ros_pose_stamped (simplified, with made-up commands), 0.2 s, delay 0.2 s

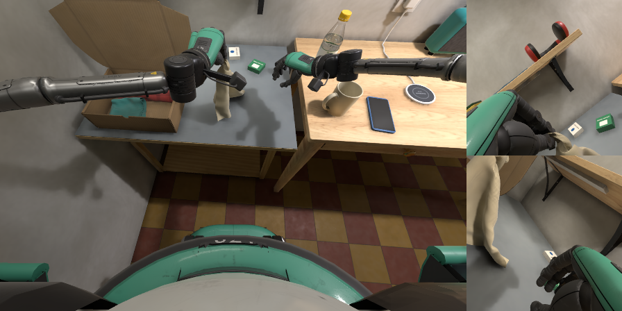R 656 -166 101, 28 28 -92, 65 65 39, 20, tips 15 30 125, 21 64 126, 4 64 125, -13 65 121, -28 67 109. L 592 34 226, 60 -14 -79, -77 18 -61, 0, tips 15 -42 126, 22 -52 126, 5 -47 126, -13 -47 122, -27 -49 110. Base. Head 0 55. Camera 129 0 542, 45 0 -89, 0 -100 0
right_pose: {position: {x: 0.6560, y: -0.1656, z: 0.1009}, orientation: {x: 0.375, y: 0.905, z: 0.185, w: 0.076}}
right_gripper: {position: 0.0198}
right_thumb: {thumb_x: 0.0149, thumb_y: 0.0295, thumb_z: 0.1248}
right_index: {index_x: 0.0207, index_y: 0.0643, index_z: 0.1255}
right_middle: {middle_x: 0.0043, middle_y: 0.0643, middle_z: 0.1251}
right_ring: {ring_x: -0.0128, ring_y: 0.0646, ring_z: 0.1214}
right_little: {little_x: -0.0277, little_y: 0.0669, little_z: 0.1092}
left_pose: {position: {x: 0.5923, y: 0.0343, z: 0.2259}, orientation: {x: -0.587, y: 0.742, z: -0.254, w: 0.200}}
left_gripper: {position: 0.0000}
left_thumb: {thumb_x: 0.0151, thumb_y: -0.0417, thumb_z: 0.1258}
left_index: {index_x: 0.0225, index_y: -0.0520, index_z: 0.1262}
left_middle: {middle_x: 0.0055, middle_y: -0.0474, middle_z: 0.1256}
left_ring: {ring_x: -0.0127, ring_y: -0.0466, ring_z: 0.1218}
left_little: {little_x: -0.0271, little_y: -0.0491, little_z: 0.1096}
base: {forward: 0.0000, left: 0.0000, turn_left: 0.000}
head: {pan: 0.001, tilt: 0.959}

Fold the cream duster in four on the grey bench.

right_pose: {position: {x: 0.6559, y: -0.1655, z: 0.1008}, orientation: {x: 0.375, y: 0.905, z: 0.185, w: 0.076}}
right_gripper: {position: 0.0202}
right_thumb: {thumb_x: 0.0149, thumb_y: 0.0296, thumb_z: 0.1248}
right_index: {index_x: 0.0208, index_y: 0.0647, index_z: 0.1254}
right_middle: {middle_x: 0.0043, middle_y: 0.0646, middle_z: 0.1250}
right_ring: {ring_x: -0.0128, ring_y: 0.0639, ring_z: 0.1216}
right_little: {little_x: -0.0272, little_y: 0.0672, little_z: 0.1091}
left_pose: {position: {x: 0.5935, y: 0.0305, z: 0.2700}, orientation: {x: -0.542, y: 0.757, z: -0.298, w: 0.208}}
left_thumb: {thumb_x: 0.0184, thumb_y: -0.0761, thumb_z: 0.1101}
left_index: {index_x: 0.0187, index_y: -0.0313, index_z: 0.1170}
left_middle: {middle_x: 0.0044, middle_y: -0.0392, middle_z: 0.1208}
left_little: {little_x: -0.0270, little_y: -0.0490, little_z: 0.1096}
base: {forward: -0.0001, left: 0.0000, turn_left: 0.000}
